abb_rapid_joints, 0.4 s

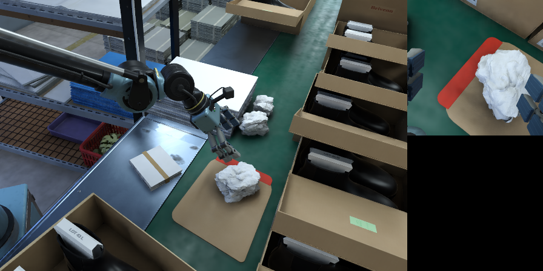R joints 2 14 119 -15 53 26, 1013 -81 881, 59 -23 -78, -39 -92 -2, 118. Camera 702 -650 1512, 26 68 -69, 94 -33 3
MoveAbsJ [2.3,14.0,119.1,-14.8,52.9,26.2], vmax, fine, tool0;
g_MoveTo 118.3;

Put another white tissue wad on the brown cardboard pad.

MoveAbsJ [-3.5,25.1,111.1,-14.5,66.4,36.8], vmax, fine, tool0;
